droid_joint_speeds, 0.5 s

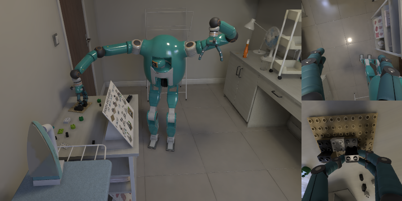R joints 82 79 -83 51 -65 72 -12, 522 -567 796, -1 10 -99, -100 3 1, 26, tips 0 -21 144, 12 21 146, -12 21 146. L joints 86 114 -28 117 -61 102 -52, 359 379 1152, 22 0 -97, 0 -100 0, 126, tips 0 75 145, 12 -74 147, -12 -74 147. Torso joints 427. Base. Camera 1823 255 1618, -85 -18 -49, -20 98 -1

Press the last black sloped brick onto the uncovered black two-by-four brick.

[-0.05, -0.07, 0.01, -0.09, 0.02, -0.04, -0.05, 0.92, 0.000, 0.000, 0.000, 0.000, 0.000, 0.000, 0.000, 0.000, 0.000, 0.01, -0.04, 0.02, -0.01, -0.01, 0.03, 0.03, 0.00, 0.000, 0.000, 0.000, 0.000, 0.000, 0.000, 0.000, 0.000, 0.000, -0.001, 0.000, 0.000, 0.000]
